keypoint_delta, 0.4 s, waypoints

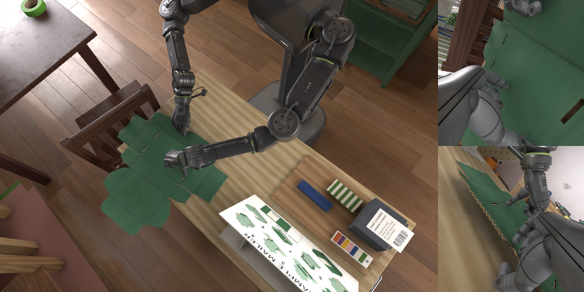R -246 1059 512, -5 96 -29, -16 -29 -94, 18, tips 14 18 91, 14 62 92, 5 36 63, -8 34 56, -18 33 50. L -281 1061 365, -24 94 -26, 78 3 -63, 60, tips 11 10 102, 13 -88 104, 5 -37 62, -8 -33 56, -18 -33 50. Base. Camera 1071, -10 92 38, 99 11 0

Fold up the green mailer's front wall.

R467486486499499491502500499t500500501i500499500m500499500r500500499l500500500 L499513503495497505519503487t504497501i510513504m500500500r500500500l500500501 B500500500
